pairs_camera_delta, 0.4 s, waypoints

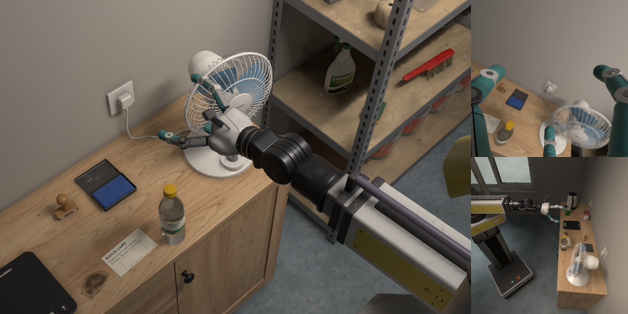R -88 -83 1274, -73 -35 59, 67 -57 48, 130, tips 0 -73 147, 63 36 147, -63 37 147. Camera 1464, 4 -62 -79

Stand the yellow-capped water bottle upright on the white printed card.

position x=-4 y=+67 z=+86 rotation rx=+0.2 ry=-0.1 rz=+0.1 grip=+1 thumb thumb_x=+0 thumb_y=+0 thumb_z=+1 index index_x=+0 index_y=+0 index_z=+0 middle middle_x=+0 middle_y=+0 middle_z=+0
